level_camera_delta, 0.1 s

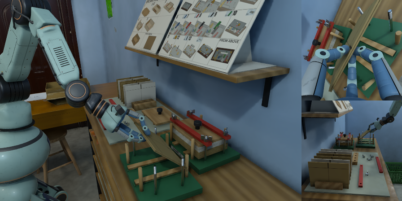R -36 353 618, 81 58 -8, -58 78 -23, 3, tips 0 -14 146, 6 4 146, -6 4 146. Base. Camera 513, -1 35 94, 100 4 0

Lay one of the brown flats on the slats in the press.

R501533502500500500497t500511495i488492492m511492493 B500500500
